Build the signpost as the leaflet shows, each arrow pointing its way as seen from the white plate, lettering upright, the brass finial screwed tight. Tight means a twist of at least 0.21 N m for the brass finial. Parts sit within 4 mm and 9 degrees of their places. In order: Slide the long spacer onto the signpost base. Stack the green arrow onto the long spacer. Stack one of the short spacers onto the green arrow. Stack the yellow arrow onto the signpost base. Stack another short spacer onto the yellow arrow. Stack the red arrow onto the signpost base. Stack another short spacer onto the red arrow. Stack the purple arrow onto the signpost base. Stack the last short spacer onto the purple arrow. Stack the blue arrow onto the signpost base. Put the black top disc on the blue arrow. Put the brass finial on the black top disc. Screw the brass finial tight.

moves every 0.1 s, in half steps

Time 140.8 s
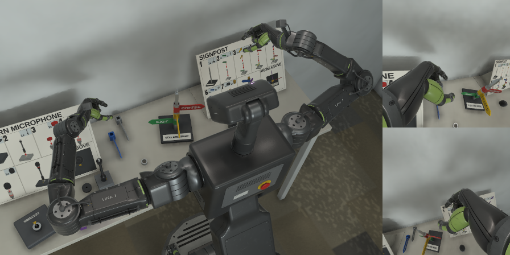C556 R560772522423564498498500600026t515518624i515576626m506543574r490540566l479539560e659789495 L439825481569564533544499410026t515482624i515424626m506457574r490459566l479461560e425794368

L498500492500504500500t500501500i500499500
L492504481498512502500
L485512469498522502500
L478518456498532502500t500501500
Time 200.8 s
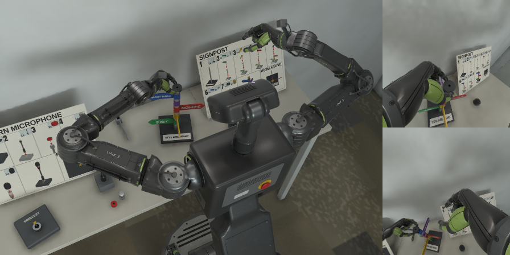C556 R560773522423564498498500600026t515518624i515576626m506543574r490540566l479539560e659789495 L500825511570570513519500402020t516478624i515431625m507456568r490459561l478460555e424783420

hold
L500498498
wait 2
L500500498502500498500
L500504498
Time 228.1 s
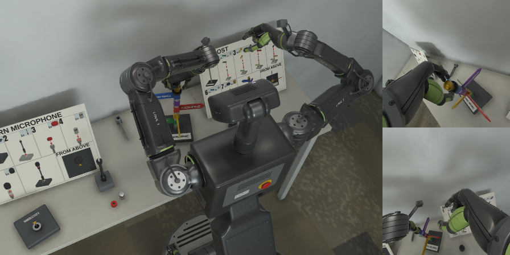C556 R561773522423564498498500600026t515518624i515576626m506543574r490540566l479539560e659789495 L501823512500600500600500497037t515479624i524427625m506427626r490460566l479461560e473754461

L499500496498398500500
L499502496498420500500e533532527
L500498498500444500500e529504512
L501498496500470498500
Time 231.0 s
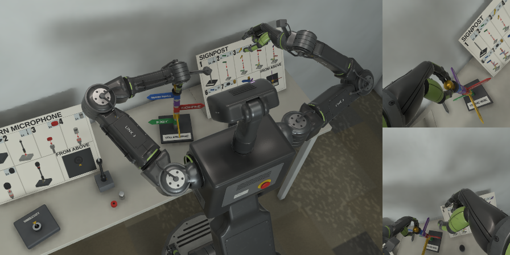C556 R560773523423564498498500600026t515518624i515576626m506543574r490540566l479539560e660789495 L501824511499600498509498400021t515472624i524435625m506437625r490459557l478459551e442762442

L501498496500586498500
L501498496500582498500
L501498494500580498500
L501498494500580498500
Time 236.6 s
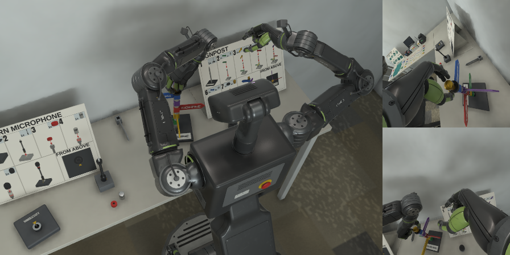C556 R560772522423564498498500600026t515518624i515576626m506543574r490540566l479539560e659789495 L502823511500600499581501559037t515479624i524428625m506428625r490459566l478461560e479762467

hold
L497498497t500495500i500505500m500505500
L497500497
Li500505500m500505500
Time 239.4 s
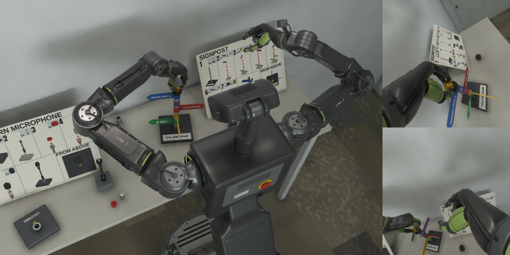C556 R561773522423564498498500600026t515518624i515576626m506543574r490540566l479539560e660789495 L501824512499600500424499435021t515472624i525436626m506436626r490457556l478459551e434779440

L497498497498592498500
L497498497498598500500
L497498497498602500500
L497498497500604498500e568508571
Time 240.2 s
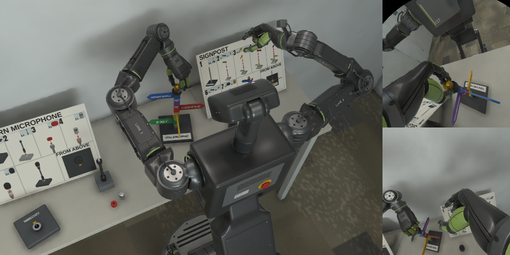C556 R561773523423564498498500600026t515518624i515576626m506543574r490540566l479539560e659789495 L501824512500600499427501569020t515472624i525437626m506436625r490457556l478459551e458786465

L497496497500540500500
hold
hold
Lt500490498i498506498
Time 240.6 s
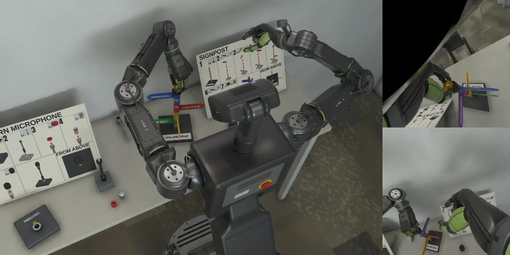C556 R560773522423564498498500600026t515518624i515576626m506543574r490540566l479539560e659789495 L501824512501600499441501581020t514472624i525437626m506436625r490457556l478459551e462784467

L499498496t500496499i499503499m500503499
Lt500501500i500499500m500499500
L499498496502494502500t500502500i501497500m500497500
L499498496500478502500t500504500i500495500m500495500e486496491
L497498497500456500500t501507500i500491500m500492500r500502502l501501502
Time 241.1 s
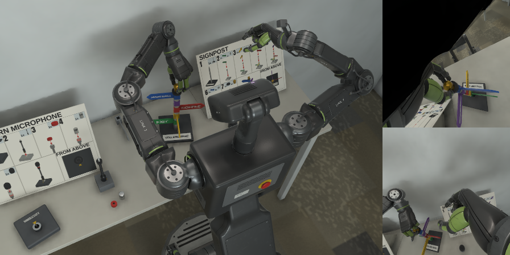C556 R560773522423564498498500600026t515518624i515576626m506543574r490540566l479539560e659789495 L501824512500600499435500576026t514475624i525434626m506433625r490457556l478459551e460784466

L497498497502430500500t501505500i499493500m500494500r500502506l501502505
L497498497502408500500t501502500i499496500r500500505l500501504e426500447
L499496496500400498500r500500503l500501503
L499496496502398498500i500501500m501500500r500500502l500500502e431484432
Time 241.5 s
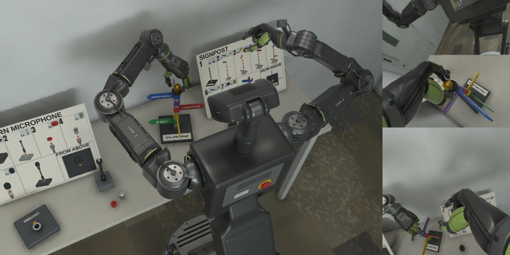C556 R560773522423564498498500600026t515518624i515576626m506543574r490540566l479539560e659789495 L501824512499600499402499522037t515479624i524427626m506427625r490459561l478461555e446784455

L499498496502396500500r500500502
L501498496502398498500r500500502l501500502
L502496498502406498500r500500502e471450445
L500496498502416500500r500500502l501500502
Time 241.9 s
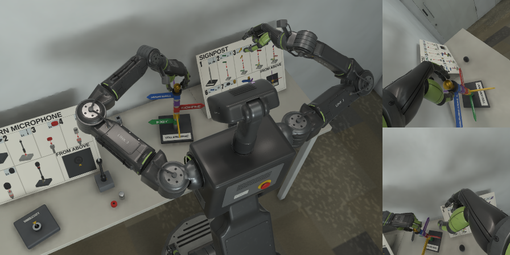C556 R560772522423564498498500600026t515518624i515576626m506543574r490540566l479539560e660789495 L501824511499600499414499449036t515479624i524428626m507427625r490459564l479461558e436776441

L499498496502418500500r500500502l500500502e503428467
L501500496502422498500
L501496496502424498500r500501501
L499498496500422500500
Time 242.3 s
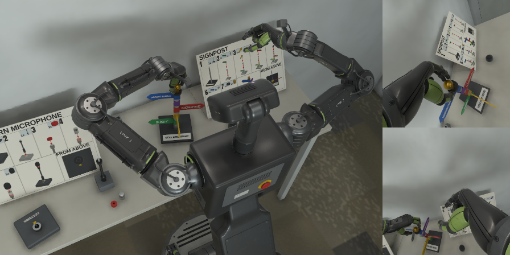C556 R560773522423564498498500600026t515518624i515576626m506543574r490540566l479539560e660789495 L501824511500600499459499409036t515479624i524428626m507427625r490459566l478461559e438761436

L499498496500422500500e531472520
L500498498500418500500e532488534
L500498498500408500500
L500496498500400500500
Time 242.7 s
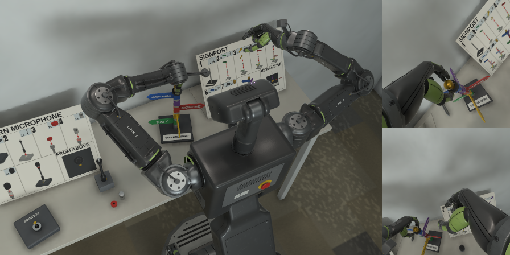C556 R560772522423564498498500600026t515518624i515576626m506543574r490540566l479539560e660789495 L501824511500600499521499402036t515479624i524428626m507427625r490460566l478461559e446755442

L502498498500398500500e584468555
L502498498500398500500
L501498496498396500500
L501498496498396500500e581500551
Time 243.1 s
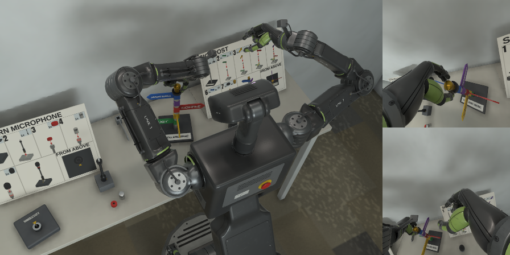C556 R561772522423564498498500600026t515518624i515576626m506543574r490540566l479539560e659789495 L501823511500600499584499445036t515479624i524428626m507427625r490460566l478461559e464750454

L499500496498396500500
L499498496500398500500e552538550
L501498496500398500500e525576554
L499500496498402500500
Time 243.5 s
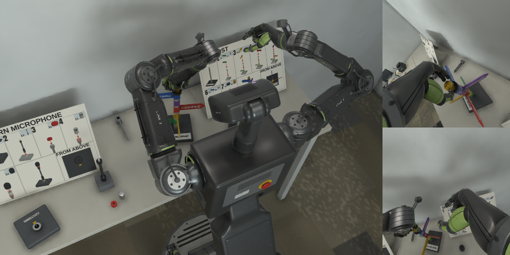C556 R561773522423564498498500600026t515518624i515576626m506543574r490540566l479539560e659789495 L501823512500600500598500521036t515479624i524428626m507427625r490460566l478461559e475758464

L497502497498424498500e528530524
L501498496500450500500
L501496496502474500500e515500505
hold
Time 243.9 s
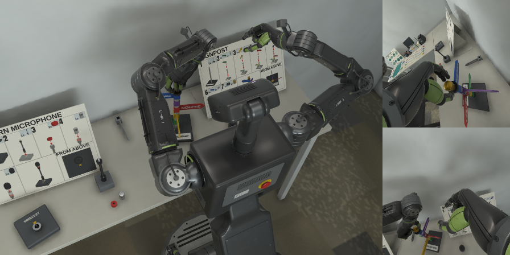C556 R560773522423564498498500600026t515518624i515576626m506543574r490540566l479539560e659789495 L501823512500600499580501559036t515479624i524428626m507427625r490460566l478461559e479762467

hold
hold
hold
Lt500498500i500503500m500503500
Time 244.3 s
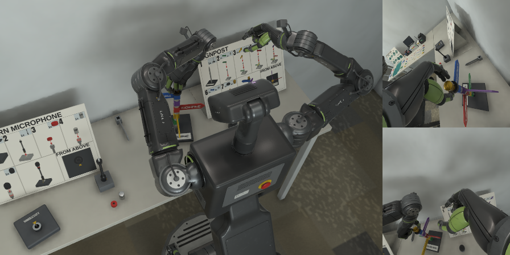C556 R560773522423564498498500600026t515518624i515576626m506543574r490540566l479539560e659789495 L501823512500600499580500560036t515479624i524428626m507427625r490460566l478461559e479762467

L500500498500502500500t500495500i500506500m500505500
Li500506500m500505500
L499498496t500496500i500506500m500506500
Lt500497500i500506500m500506500
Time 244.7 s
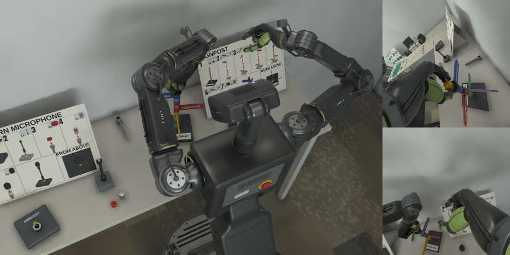C556 R560773522423564498498500600026t515518624i515576626m506543574r490540566l479539560e659789495 L501824512500600499581500559025t515474624i524435626m507433626r490460566l478461559e479762467

Lt500496500i500506500m500506500
Lt499500500i500502499m500501499
L499498496500504500500t500495499i499503499m500502499l501500499
L500498498500522500500t501490498i499505498m499504498r500500497l501500497e492504500
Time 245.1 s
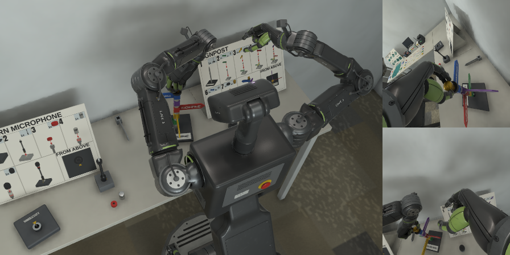C556 R560773522423564498498500600026t515518624i515576626m506543574r490540566l479539560e659789495 L501824512500600499583500556022t515474624i524437626m507436625r490460566l479461559e479762467

L499498496500544500500t501488497i499506498m499505498e479510499
L499498496500570500500r500500497l501500497
L499498496500590500500t500488497i499508498m500506498r500500497l501500497e475460471
L499498496500600500500e468448460
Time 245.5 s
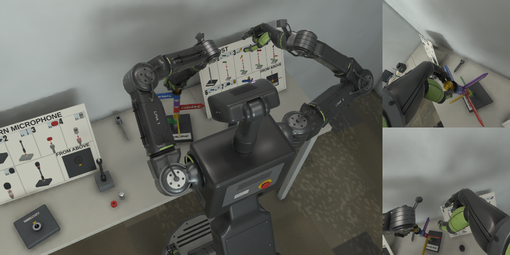C556 R560772522423564498498500600026t515518624i515576626m506543574r490540566l479539560e659789495 L501824512500600499600500502021t516472624i524437626m506437625r490460561l479461555e473759464

L499498494500600500500r500500497l500500498
L499498494500604500500r500499497l500500498
L499498496500604500500
L499498496500602498500
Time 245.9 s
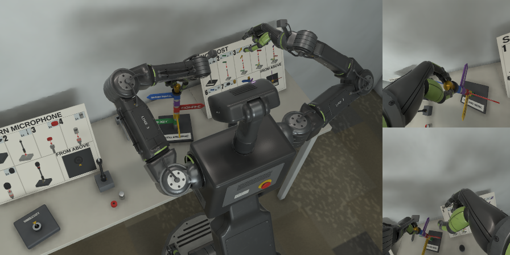C556 R560773523423564498498500600026t515518624i515576626m506543574r490540566l479539560e659789495 L501824512499600498571499430020t516472624i525437626m506437625r490459558l479461553e459755454

L499498494500600498500t498489497r500499498l500499499
L499498494500600498500e422532446
L497498495500600500500
L497498495500594500500r500499499l500499499
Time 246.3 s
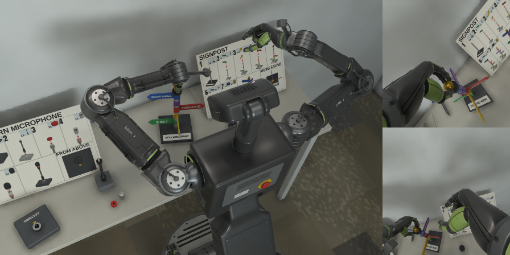C556 R560773523423564498498500600026t515518624i515576626m506543574r490540566l479539560e660789495 L502824511499600499503499400020t516472624i525437626m506436626r490459557l479460552e443762443

L497498495500590498500e453542464
L497498497499584496500
L495498497500580498500
L495498497500578498500e485562506
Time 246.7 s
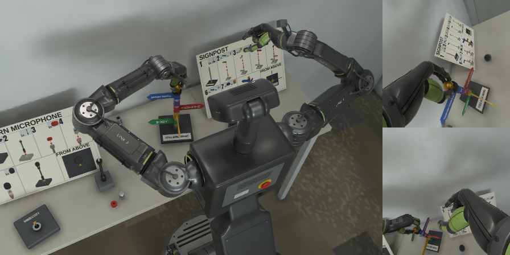C556 R560773522423564498498500600026t515518624i515576626m506543574r490540566l479539560e660789495 L502824511499600499442499418020t515472624i525437626m506436626r490458556l478459551e435771438

L495498497500582498500e496584526
L495498497498586498500
L496500499498594498500
L496500499498600498500
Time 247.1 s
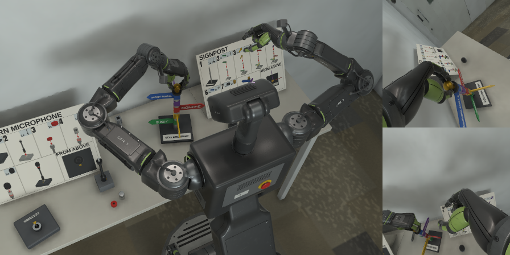C556 R560772522423564498498500600026t515518624i515576626m506543574r490540566l479539560e660789495 L501824512499600500404499474020t515472624i525437626m506436626r490458556l478459551e436785445

L496498499498602498500e556518567
L498498498498602498500
L498498498498602500500
L498498498498602500500e584490563
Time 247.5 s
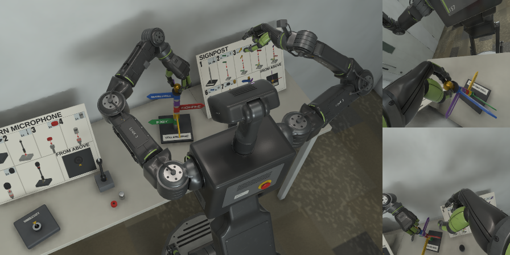C556 R560773522423564498498500600026t515518624i515576626m506543574r490540566l479539560e659789495 L501824512500600500413500549020t515472624i525437626m506436626r490458556l478459551e450789459

L497498497498586500500e572474547
L497498497498566500500e559474536
L498498498498538500500
L500498498498514500500
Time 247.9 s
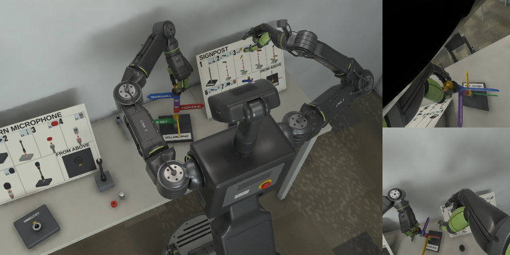C556 R561773522423564498498500600026t515518624i515576626m506543574r490540566l479539560e659789495 L501824512501600500440500580020t515472624i525437626m506436626r490458556l478459551e462784466

hold
Lt501490497i498509497r499499499l500499500
Lt501491498i498508498
Lt500496499i499504499m500503499r500499500
Lt499500500i500499500m500499500r501501500l500501500
Lt500502500i500497500m500497500
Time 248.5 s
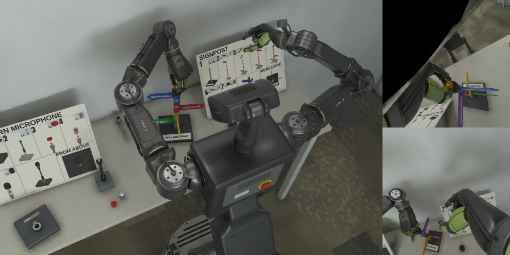C556 R560772522423564498498500600026t515518624i515576626m506543574r490540566l479539560e660789495 L501824512500600499441501581022t515473624i525436626m506435626r490457556l478458551e462784467

L497498497500498500500t500504500i500496500m500495500
L499498496500484500500t500508500i500490499m500492499r500501503l501501502e488492491
L499498496500464500500t500505500i499492499m500494499r500501504l501501505
L497498497500436500500i499496500m500497500r499499505l501501505
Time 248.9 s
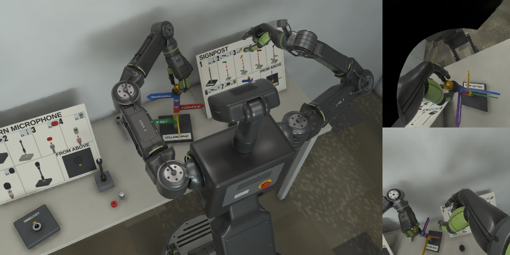C556 R561773523423564498498500600026t515518624i515576626m506543574r490540566l479539560e660789495 L501824512500600499430500572037t515479624i524427625m506428625r491459559l478460553e459783465

L497498495500412500500r499501506
L497496495502400500500i500501500l500500502e423496440
L499496496502398498500r500502503l500500502
L499496496502398498500r500500502e437484432
